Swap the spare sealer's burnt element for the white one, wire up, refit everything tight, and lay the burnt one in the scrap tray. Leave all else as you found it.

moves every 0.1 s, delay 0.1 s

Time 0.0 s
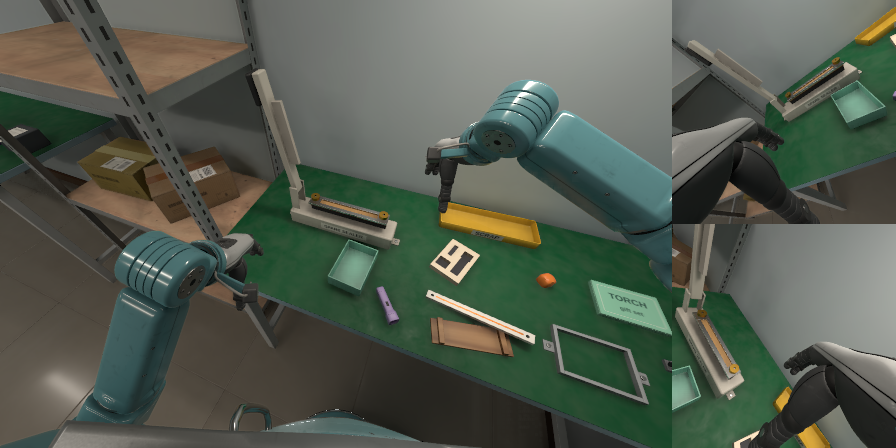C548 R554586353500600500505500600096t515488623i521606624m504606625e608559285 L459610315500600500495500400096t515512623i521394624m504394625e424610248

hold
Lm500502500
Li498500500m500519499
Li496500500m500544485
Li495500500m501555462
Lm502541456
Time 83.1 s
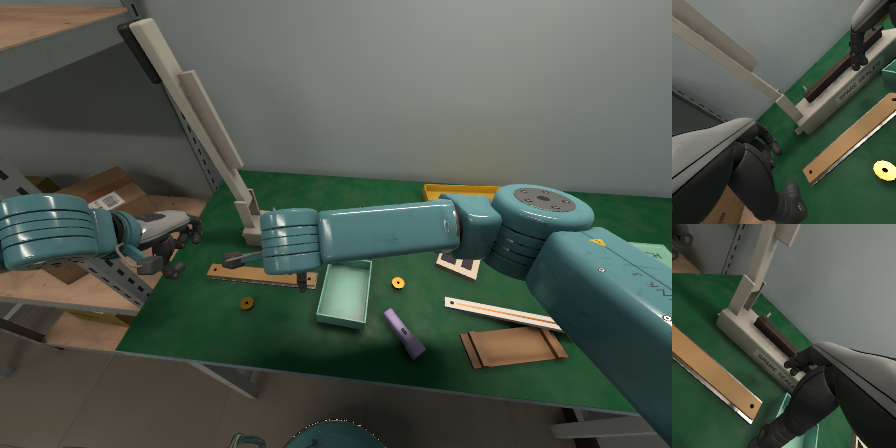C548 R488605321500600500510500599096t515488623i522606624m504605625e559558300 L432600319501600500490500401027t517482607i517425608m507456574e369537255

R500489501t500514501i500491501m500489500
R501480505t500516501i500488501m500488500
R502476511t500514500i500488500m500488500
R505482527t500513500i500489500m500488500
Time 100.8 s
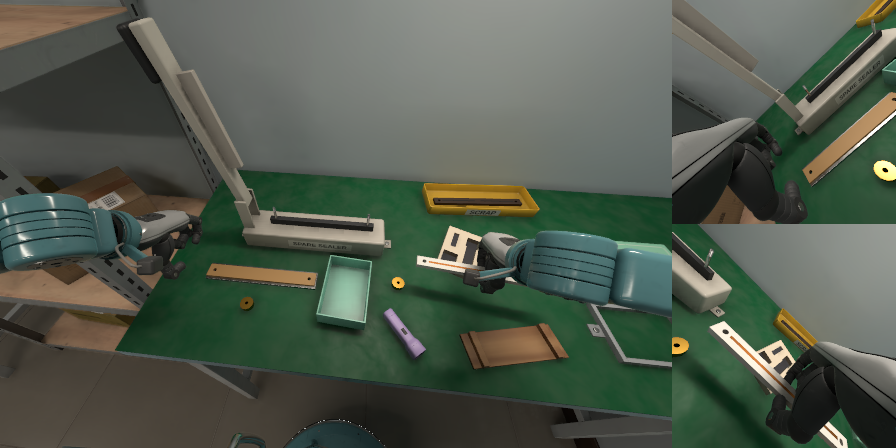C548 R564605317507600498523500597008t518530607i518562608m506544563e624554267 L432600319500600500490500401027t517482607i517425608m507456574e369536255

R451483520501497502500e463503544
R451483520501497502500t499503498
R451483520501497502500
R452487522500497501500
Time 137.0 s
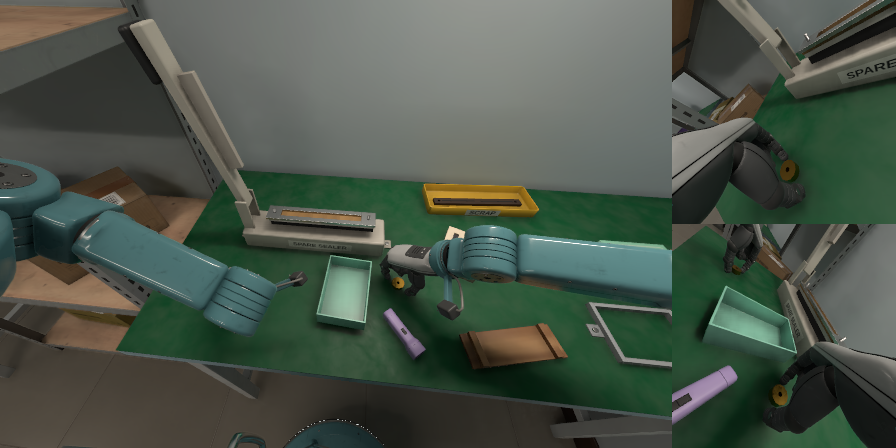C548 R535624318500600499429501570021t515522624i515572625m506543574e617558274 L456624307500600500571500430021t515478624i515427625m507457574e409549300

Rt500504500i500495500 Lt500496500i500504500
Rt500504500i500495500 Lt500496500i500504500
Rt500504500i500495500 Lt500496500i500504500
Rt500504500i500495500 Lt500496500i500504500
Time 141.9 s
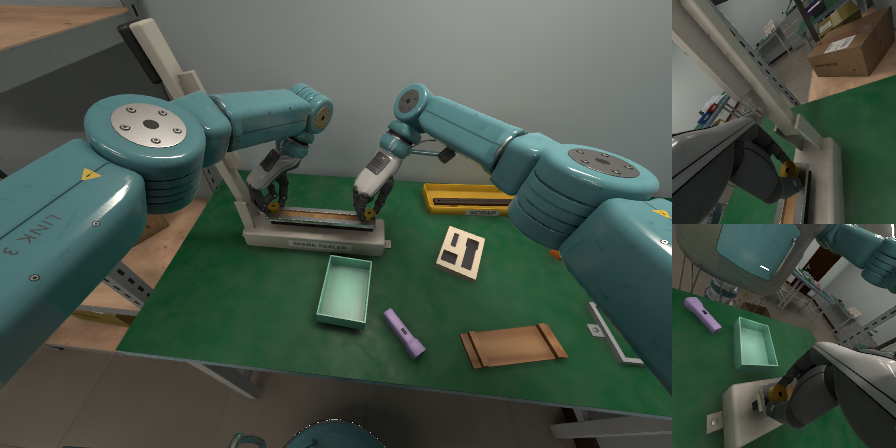C548 R520600348500600500419500441011t516528624i515564625m507545564e565546302 L466600354500600500581500559011t515471624i515435625m507455563e454537307

hold
R500501500500503500500t500513497i502486496m500500499 L500500500500503500500t502486496i502513496
R500501500500507500500 L500500500500507500500
R500501500500512500500 L500500500500512500500
R500501501500518500500 L500500500500518500500
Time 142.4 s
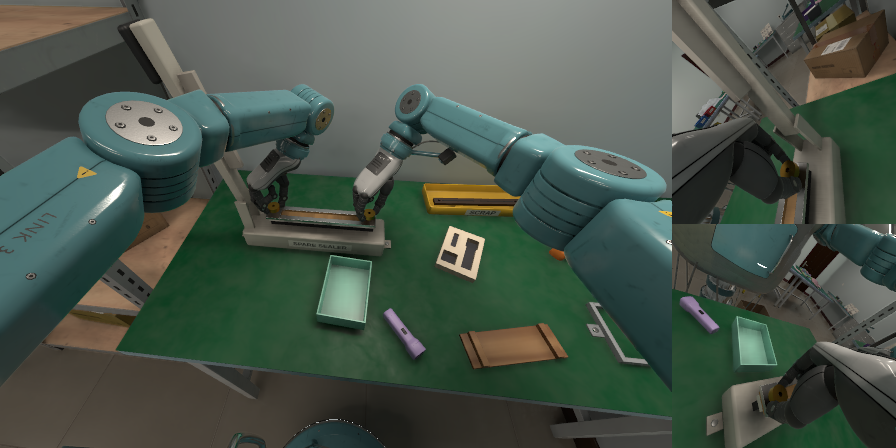C548 R520600348500600500415500447011t515528624i516564625m507545563e570547301 L466600354500600500585500553011t515471624i515435625m507455563e451536308

R500501501500532500500e543498492 L500500501500531500500e481479501
R500501501500544500500 L500500501500544500500
R501501500500549500500 L500500500500549500500
R500501500500549501500e539484486 L500500500500548500500
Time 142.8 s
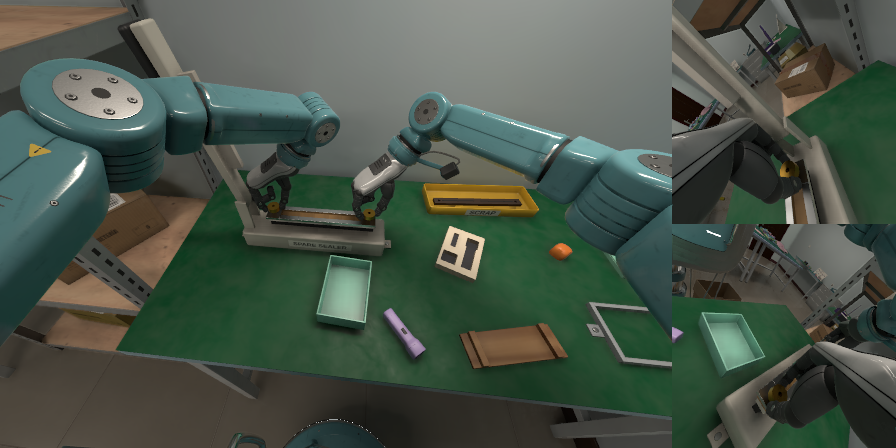C548 R519600348501600500400501494011t515528624i516564625m507545563e589545297 L466600354500600500600500505011t515471624i515435625m507455563e441527308

R500500500500544501500e526474490 L500500500500543500500e467489496
R500500500500539501500 L500500500500538500500
R500501500500536501500 L500500501500535499500
R500501499500535501500e503490498 L500500500500535499500
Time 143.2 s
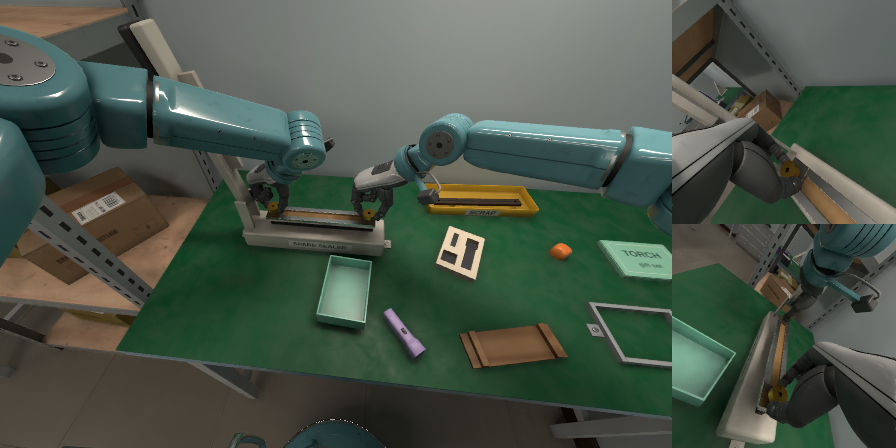C548 R520600348501600500415501553011t514528624i516564625m507545563e596534294 L466600354500600500584500446011t515471624i515435625m507455563e429522306

R500501500500536500500t502514496e501510500 L500500500500535500500
R500501501500539500500 L500500500500537500500e471491490
R501501501500545500500e486512507 L500500501500543500500
R500500500500549500500 L500500500499548499500e459504485
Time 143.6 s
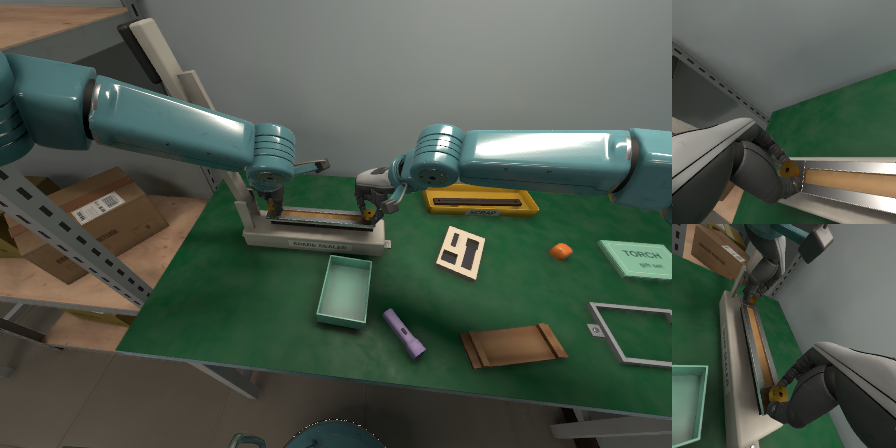C548 R520600348500600500455500589011t515528624i516564625m507545563e594538295 L466600354500600500544500410011t515471624i515435625m507455563e416519302

R500500500500551500500 L500500500499550500500
R500501501500550500500e462504513 L500500500500549500500
R500500500500546500500 L500500500500544499500
R500500500500541500500e463503509 L500501500500540499500
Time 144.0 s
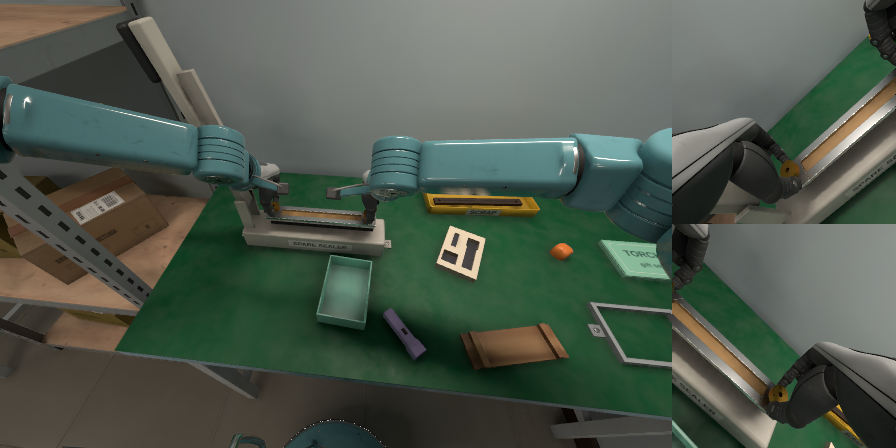C548 R520600348500600500525500597011t514528624i516564625m507545563e581540300 L466600353499600500474500403011t515471624i515435625m507455563e402521295

R500501500500530499500e472499506 L500500500500530499500
R500500500500515499500 L500500500500515500500
hold
Rt503514496
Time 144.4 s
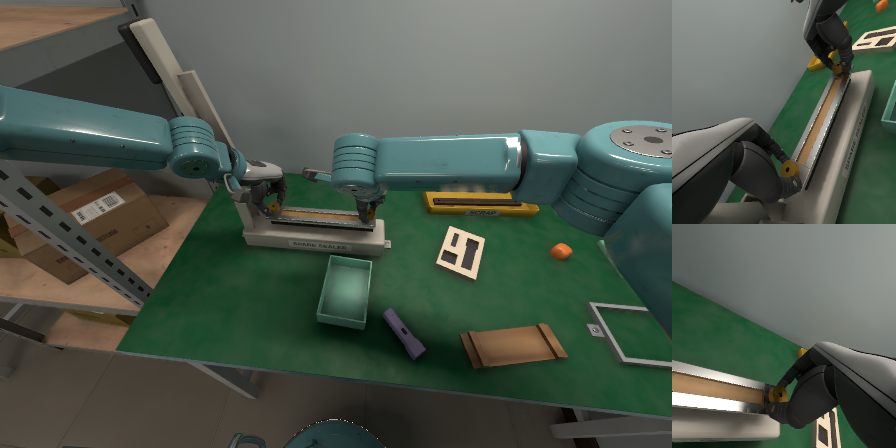C548 R520600348500600501557499582011t514528624i516564625m507545563e573540301 L466600353500600500443500418011t516471624i515435625m507455563e401520294

hold
Rt502507498i501493498 L500500500500499500500t500493498i501507498
R500500500499499500500t499500500i500499500 L500500500500498500500t499500500i500501500e498506500
R500500500499496500500t499499500i500501500 L500500500500496500500t500501500i500499500e495509499
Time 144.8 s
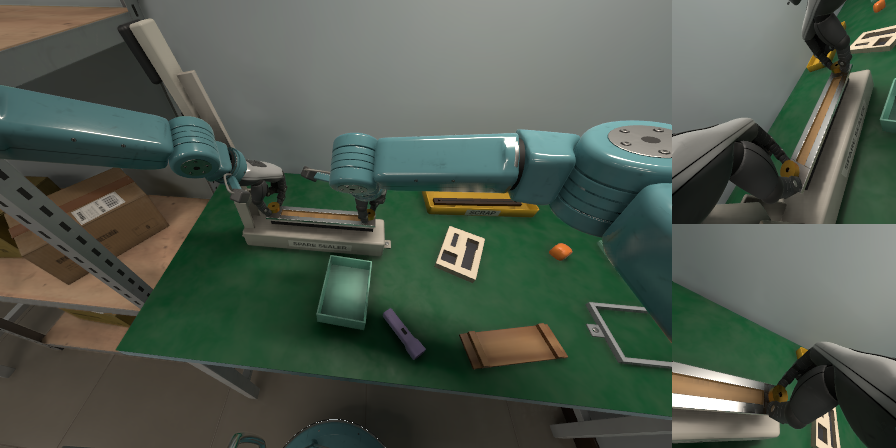C548 R520600348500600501556499583012t515528624i516564625m507545563e573540302 L466600353500600500444500417011t515472624i515435625m507455563e400521294

R499499499500492500500t499499500i500502500 L500499501500492500500t500501500i500498500e497508500
R500499499500484500500t500498500i500502500 L500498500500485500500t501502500i500498500
R500499499500475500500t500497500i500502500 L500499500500475500500t501502500i500497500
R500499500500464500500t500496500i500504500m500499504e531494492 L501500500500464500500t500503500i500497500
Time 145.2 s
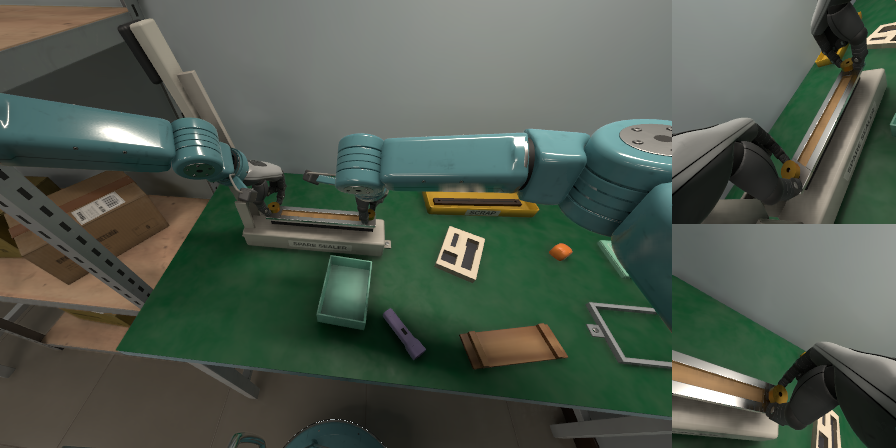C548 R520600348500600500541500591015t514526624i515567626m507545563e579539300 L466600353500600500459500409015t515474624i515432625m507455563e400523295

R500500500499453501500m500498507 L501500500500453500500t500503500m500501504
R501500500499447501500t501499500m500498507 L501499501501447500500m500500506e535501519
R501501500500445500500m500500506e534495486 L501500500501444500500i500499500m500500506
R500500500500448500500m500501505e522490490 L500500500500448500500m499500506
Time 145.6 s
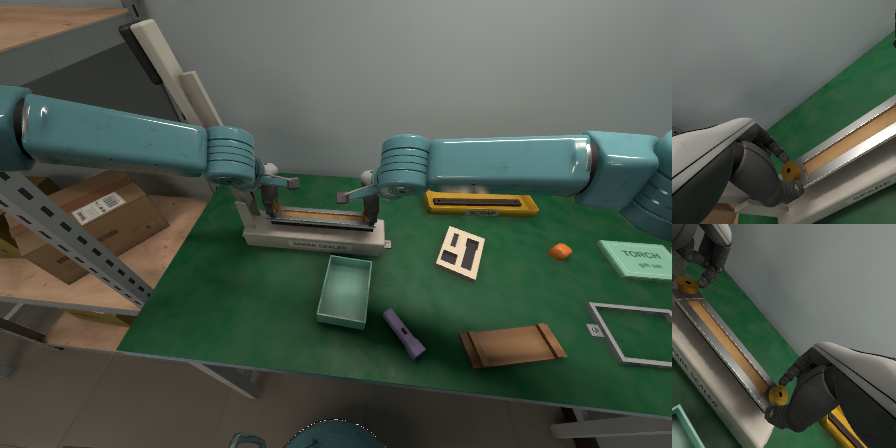C548 R520600348501600499474501597019t515523624i515571626m507542570e594537295 L466600354501600500526500403019t515477624i515430625m507456568e413524302

R500499500500455501500 L499500500500455501500m499501505
R500499501500461501500 L500500500500461501500m500500502e533505510
R501500501500463501500 L501501499500463500500m500500502
R500500501500463500500e495521502 L501500500500463500500e531504506
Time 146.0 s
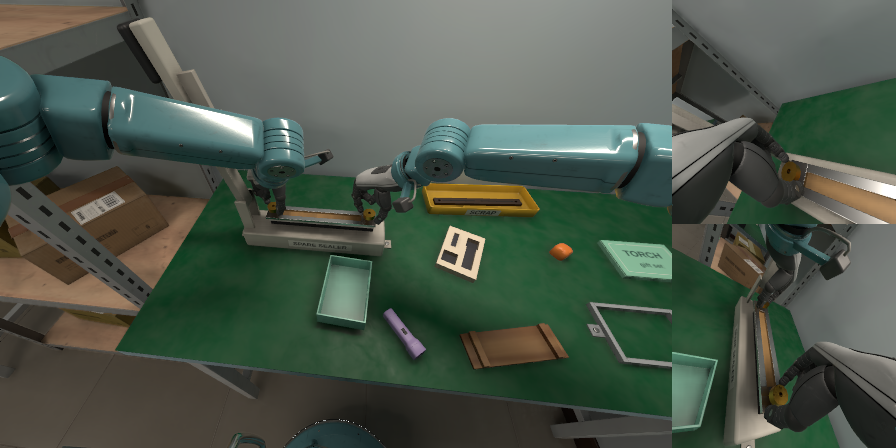C548 R520600348500600500417500556019t515523624i515571626m507543574e597537294 L466599354500600501583500444019t515477624i515429625m506457572e427527306

R499500501500463500500e489532504 L499501500499463500500m500500502
R499500500500458500500e479534507 L500500501500459500500
R500501499500451500500 L500501500500452501500
R500501500500448500500 L500500500500450501500
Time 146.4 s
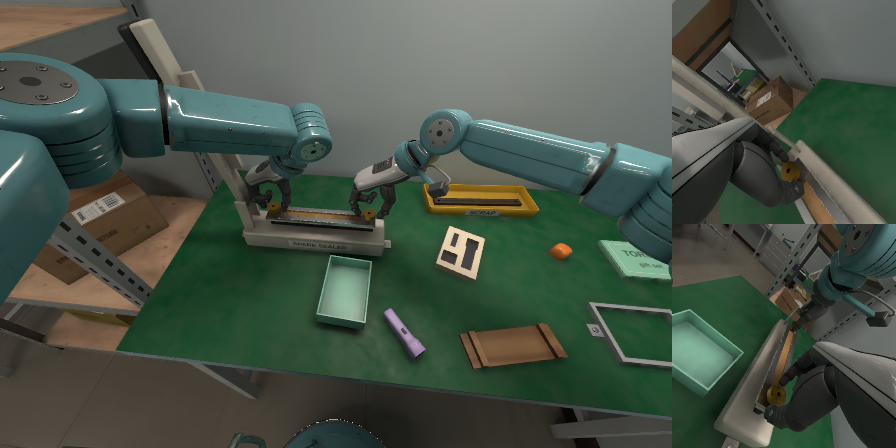C548 R520599348500600500400500508019t515523624i515571626m507544574e588549297 L466599354500600500600500494019t515477624i515429625m506457574e440532308

R500500501500452500500 L499500500500453500500
R499500500501457499500 L499500500500458500500
R500499499501472499500 L500500500500474500500
L500500500500490500500
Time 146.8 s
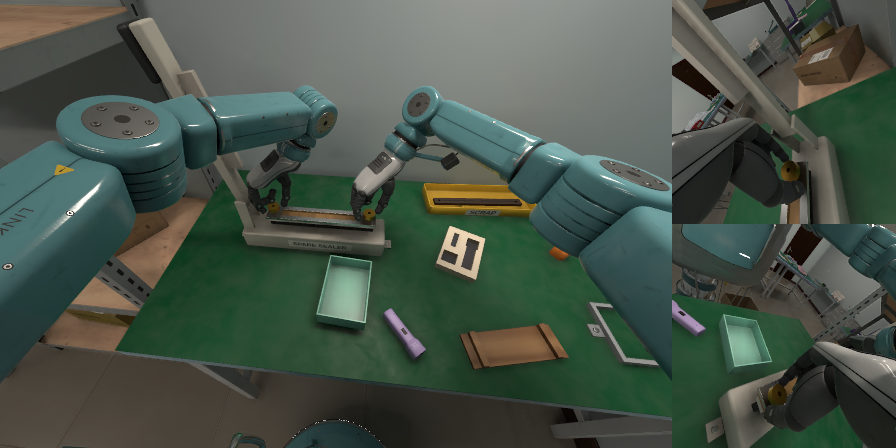C548 R519599348499600500418499443019t515523624i515571626m507544574e567548301 L467600353500600500582500557019t515477624i515429625m506457574e452540307

R501500501
hold
hold
hold
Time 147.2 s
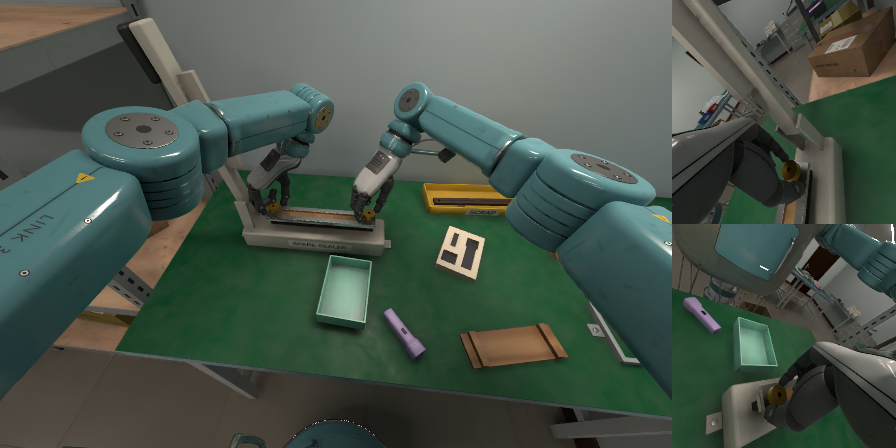C548 R520599348500600500419500442019t515523624i515571626m507544574e566548302 L466600353500600500581500559019t515477624i515429625m506457574e453540308

hold
hold
L500499501
hold
L500500501
